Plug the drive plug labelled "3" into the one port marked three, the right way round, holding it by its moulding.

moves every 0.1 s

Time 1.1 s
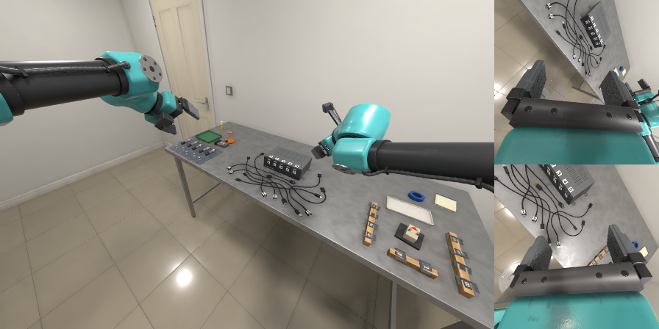C535 R571568377509566575585455529094 L448549385543567560585448497094

hold
R498499508500502501500
R494498521500504502496
R488497536499507503500
R482497550499511505497
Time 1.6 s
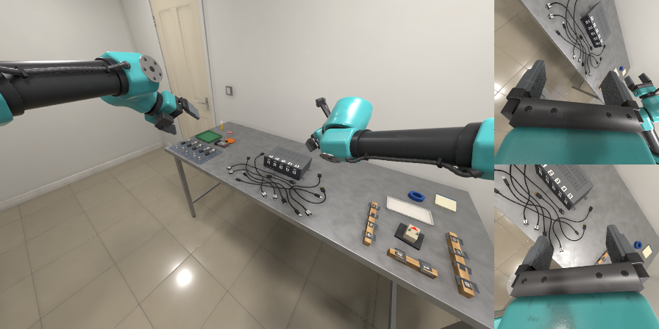C535 R568567386512567574588458524090 L448549385543567560585448497094

R477500556499512506500
R474502556500512506497
R471505556500513505500
R468508553501513505497
R465512551501513505500
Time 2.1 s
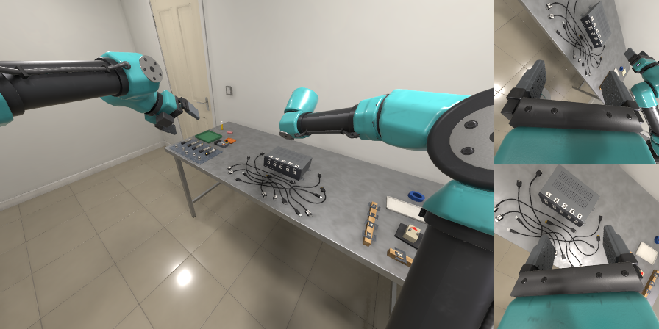C535 R552569419523569568595469499081 L448549385543567560585448497094

R463515548501513505497
R460520546501513505500
R459522542502513505497
R456525539502513505500
R456527534502513505497
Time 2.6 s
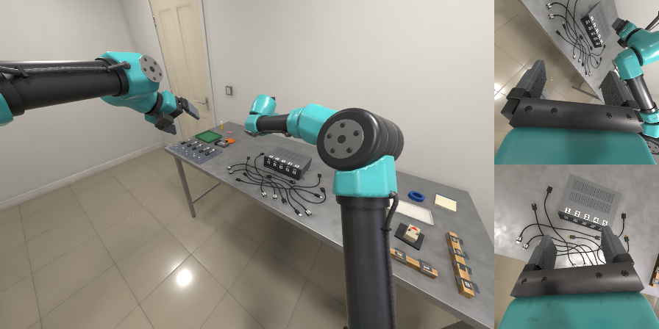C535 R529581443532571563595479475072 L448549385543567560585448497094

R455530529502513504500
R454534526502513504500
R453536522503512504500
R454537517503512504495
R453540513503513503500
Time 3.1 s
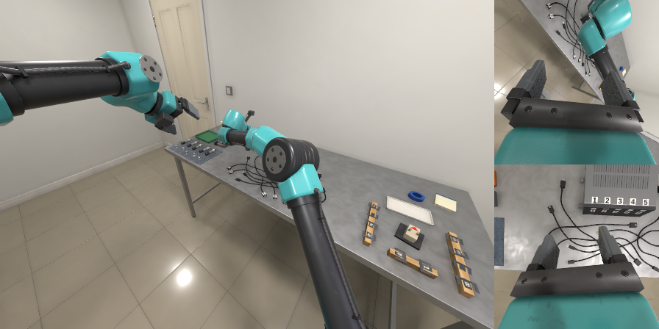C535 R506598454540571557588487454067 L448549385543567560585448497094

R454542509503513503497
R456543505503512504500
R456545500503512503497
R459548497503512502500
R464550495503511502500
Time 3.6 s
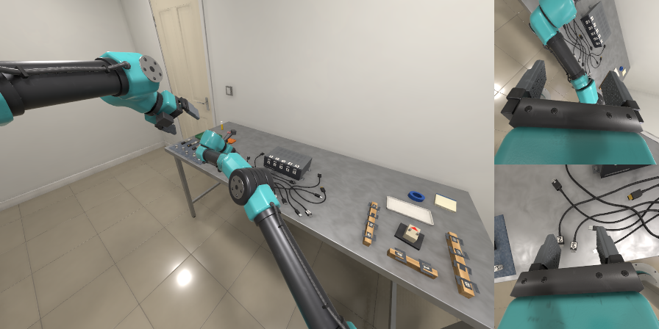C535 R482623456549571550574495433061 L448549385543567560585448497094

R473549495503509502500
R479545496503507502500
R489535499502505501500
R499527502
R503516503
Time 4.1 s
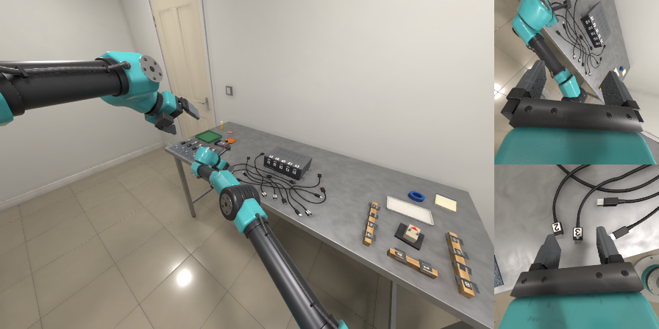C535 R473645455553570547566500425061 L448549385543567560585448497094

hold
R500501500
hold
R501500500500500500471
R502502502
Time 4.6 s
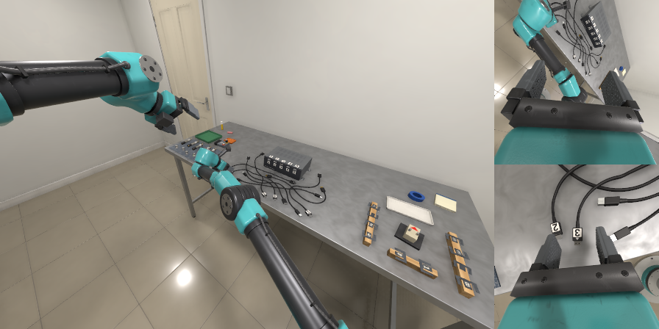C535 R473646456553570547566500425055 L448549385543567560585448497094

R504506504
R507510506
R509512508
R508513507
R506513505
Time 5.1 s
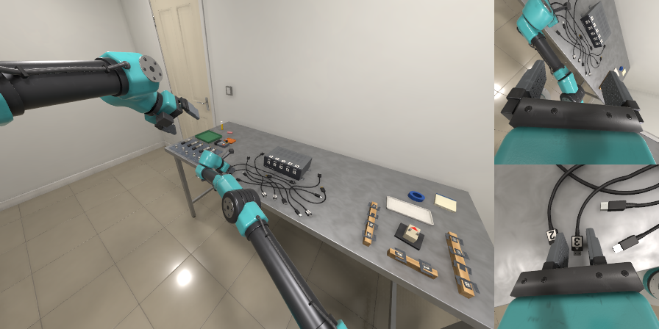C535 R477652459553570547566500425032 L448549385543567560585448497094

R504509504
R502508502
hold
R500501500
R500501500500500500468
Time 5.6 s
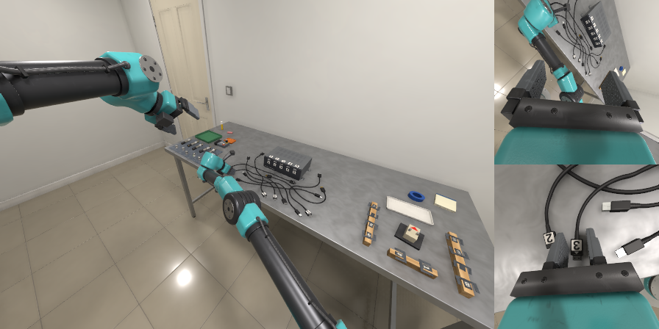C535 R478655460553570547566500425032 L448549385543567560585448497094

hold
hold
hold
hold
hold
R499495498
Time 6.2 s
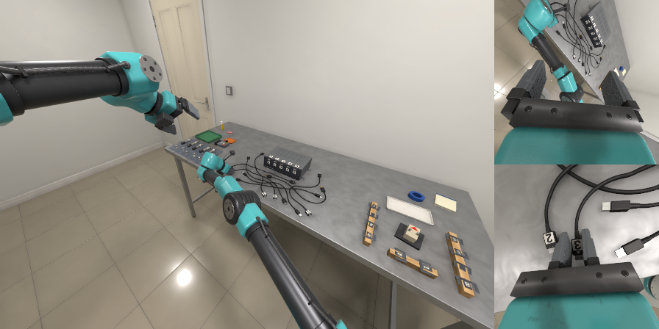C535 R478655460553570547566500425020 L448549385543567560585448497094

R498489494500502500500
R497486486500503500500
R496489478500503500500
R495494472500504501500
R494502471499504501500
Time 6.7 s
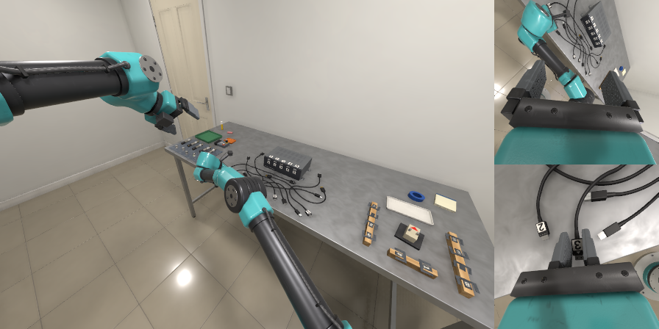C535 R476650449555570544562501421020 L448549385543567560585448497094

R495507477499503500500
R497510487499503500500
R498510493
R499508496500501500500
R500505499500501500500
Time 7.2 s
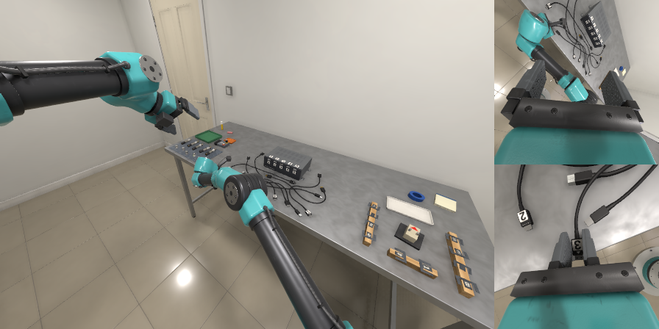C535 R474655443557571542559500419020 L448549385543567560585448497094

hold
hold
hold
hold
hold
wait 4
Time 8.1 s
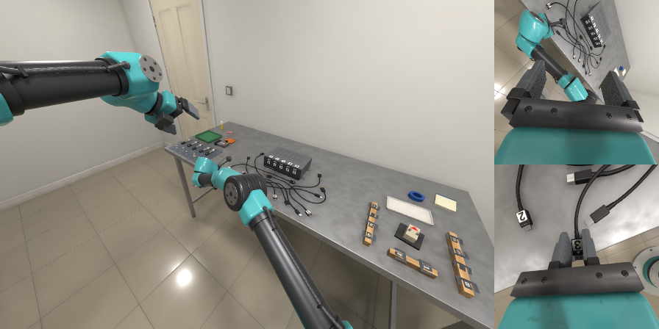C535 R475655443557571541559500419020 L448549385543567560585448497094

hold
hold
hold
R500500499500500500510
hold
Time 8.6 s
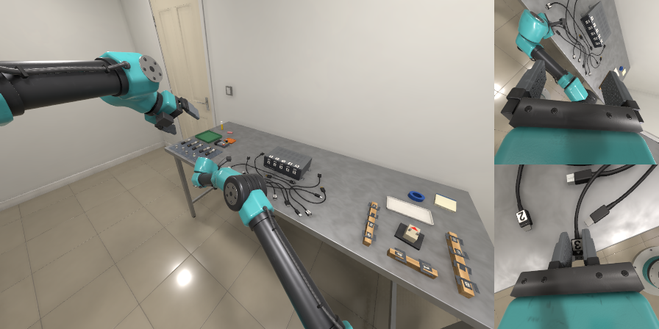C535 R475655443557571541559500419020 L448549385543567560585448497094

hold
hold
hold
hold
hold
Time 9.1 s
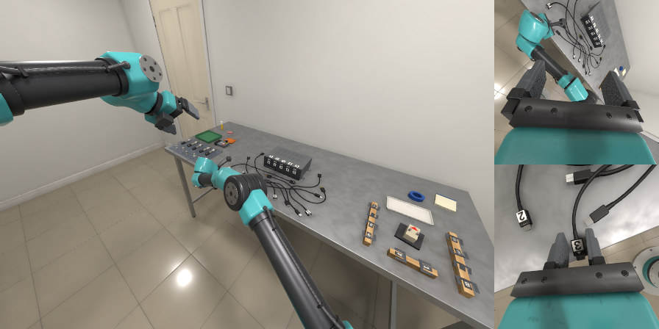C535 R475655443557571541559500419030 L448549385543567560585448497094

R500500501497500503500
R500499501493500509500
R501499500489500516500
R500500500485500522500
R500502500482500524500
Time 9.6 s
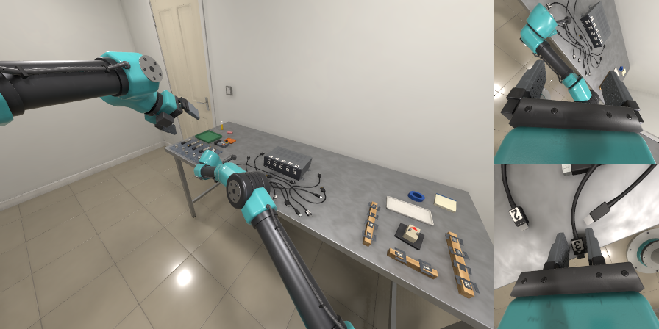C535 R475655443539588528559500419030 L448549385543567560585448497094

R500503500482500524500
R499503500485500521500
R499503499487500517500
R499502499490500513500
R499502499494500509500
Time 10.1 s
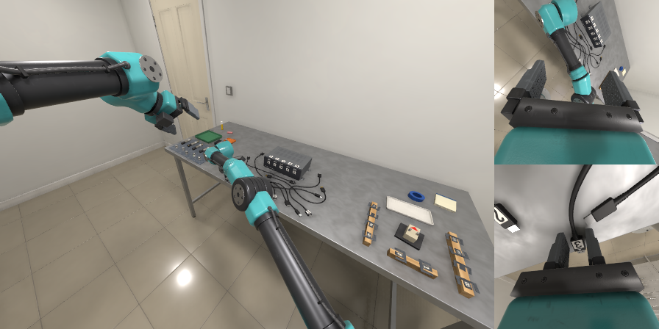C535 R474657443504600503559500419030 L448549385543567560585448497094

R500501499497500505500
hold
R500500500
hold
hold
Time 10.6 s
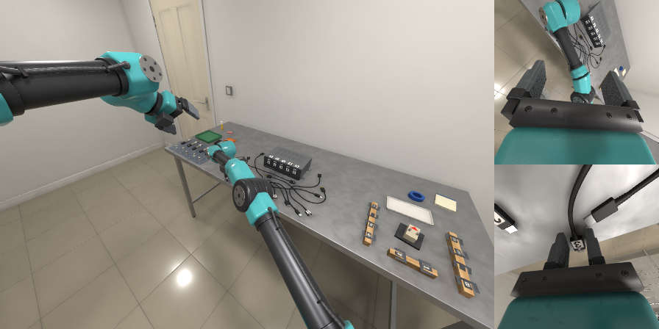C535 R474657443500600500559500419030 L448549385543567560585448497094

R500502499500497500500
R499504498500492500500
R499504499500492500500
R499504500
R500503500
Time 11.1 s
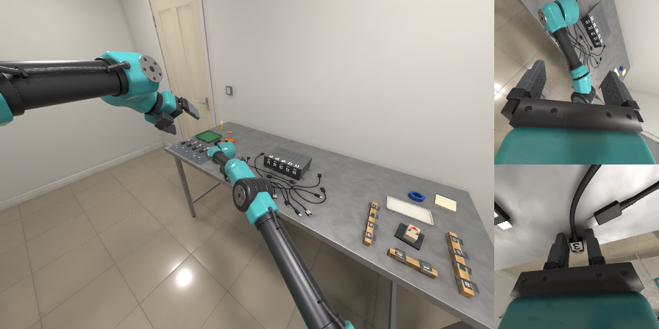C535 R474658442500600500566500425030 L448549385543567560585448497094

hold
hold
R500501500500500500470
hold
hold
